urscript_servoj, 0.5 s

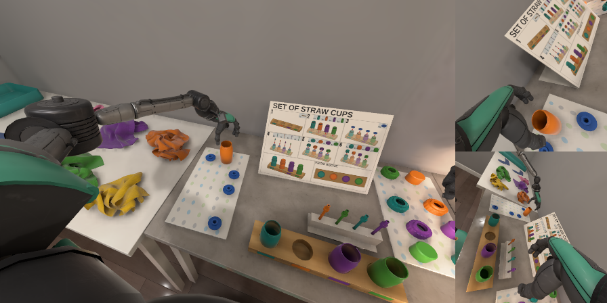R joints 106 79 -100 107 119 -64 -45, 433 -272 323, 3 0 -100, 38 92 1, 65, tips 15 7 125, 24 87 126, 7 86 125, -10 40 66, -21 39 60. L joints 70 55 -82 73 85 -41 -7, 597 317 140, 0 0 -100, -92 39 0, 76, tips 15 -1 125, 24 -92 125, 6 -92 125, -10 -40 66, -21 -39 59. Torso joints 390. Base. Head 28 42. Camera 80 39 614, 64 34 -69, 46 -89 -1
servoj([1.8581, 1.3754, -1.7500, 1.8659, 2.0706, -1.1238, -0.7868]) # right
rq_move(83) # right
set_thumb([0.015, 0.007, 0.125]) # right
set_index([0.024, 0.087, 0.126]) # right
set_middle([0.007, 0.086, 0.125]) # right
set_ring([-0.010, 0.040, 0.066]) # right
set_little([-0.021, 0.039, 0.060]) # right
servoj([1.2217, 0.9581, -1.4349, 1.2747, 1.4908, -0.7153, -0.1148]) # left
rq_move(53) # left
set_thumb([0.015, -0.001, 0.125]) # left
set_index([0.024, -0.092, 0.125]) # left
set_middle([0.006, -0.092, 0.125]) # left
set_ring([-0.010, -0.040, 0.066]) # left
set_little([-0.021, -0.039, 0.059]) # left
set_torso([0.390])
set_base([0.000, 0.000, 0.0000])
set_head([0.4827, 0.7415])

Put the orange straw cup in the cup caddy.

set_thumb([0.015, 0.006, 0.125]) # right
set_ring([-0.010, 0.041, 0.065]) # right
servoj([1.2103, 0.9493, -1.4315, 1.2530, 1.4949, -0.7048, -0.1322]) # left
rq_move(67) # left
set_thumb([0.015, -0.005, 0.125]) # left
set_index([0.024, -0.088, 0.125]) # left
set_middle([0.006, -0.087, 0.125]) # left
set_ring([-0.010, -0.040, 0.065]) # left
set_base([0.000, 0.000, -0.0002])
